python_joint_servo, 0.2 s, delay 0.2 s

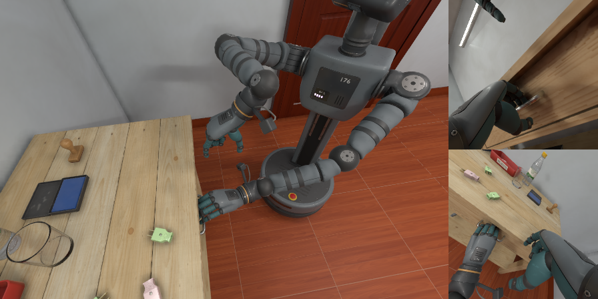R joints 113 32 -97 90 -107 102 -83, 515 -164 209, 0 1 -100, 71 -70 -1, 56, tips 15 -1 124, 15 95 126, 6 44 74, -9 40 66, -21 39 59. L joints 62 -8 -88 36 -72 -28 142, 654 -160 48, 72 -42 -55, -48 28 -83, 33, tips 15 -22 125, 21 -68 124, 4 -72 125, -12 -73 122, -28 -74 109. Torso joints 494. Camera 793 65 668, -49 -39 -78, -59 81 -3
right.servo_j([1.978, 0.551, -1.686, 1.579, -1.861, 1.784, -1.440])
right.gripper.move(0.056)
right.move_thumb(0.015, -0.001, 0.124)
right.move_index(0.015, 0.095, 0.126)
right.move_middle(0.006, 0.044, 0.074)
right.move_ring(-0.009, 0.040, 0.066)
right.move_little(-0.021, 0.039, 0.059)
left.servo_j([1.084, -0.143, -1.537, 0.632, -1.253, -0.485, 2.486])
left.gripper.move(0.033)
left.move_thumb(0.015, -0.022, 0.125)
left.move_index(0.021, -0.068, 0.124)
left.move_middle(0.004, -0.072, 0.125)
left.move_ring(-0.012, -0.073, 0.122)
left.move_little(-0.028, -0.074, 0.109)
torso.move(0.494)

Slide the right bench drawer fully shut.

right.servo_j([1.976, 0.552, -1.687, 1.575, -1.862, 1.781, -1.443])
right.move_thumb(0.015, -0.002, 0.124)
right.move_ring(-0.010, 0.040, 0.066)
left.servo_j([1.089, -0.155, -1.533, 0.613, -1.250, -0.477, 2.484])
left.gripper.move(0.049)
left.move_thumb(0.015, -0.019, 0.125)
left.move_index(0.022, -0.095, 0.125)
left.move_middle(0.004, -0.074, 0.125)
left.move_ring(-0.012, -0.075, 0.122)
left.move_little(-0.028, -0.076, 0.109)
